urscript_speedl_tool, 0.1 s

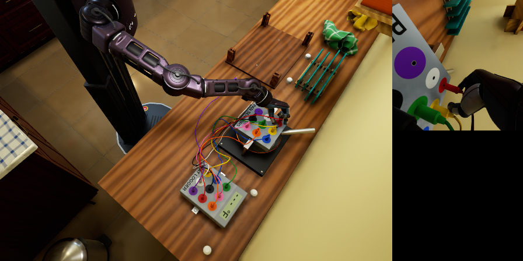R 316 776 430, 28 64 -71, 93 1 38, 12, tips 13 22 104, 13 57 106, 5 36 61, -8 33 54, -18 33 48. Base. Camera 942, -1 89 46, 100 2 0

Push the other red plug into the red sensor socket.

speedl(in_tool([0.029, 0.002, 0.021, 0.00, 0.00, 0.00]), a=5)
rq_move(217)
set_thumb([0.000, 0.000, 0.000])
set_index([0.000, 0.000, 0.000])
set_middle([0.000, 0.012, 0.014])
set_ring([0.000, 0.000, 0.000])
set_little([0.000, 0.000, 0.015])
set_base([0.000, 0.000, 0.00])
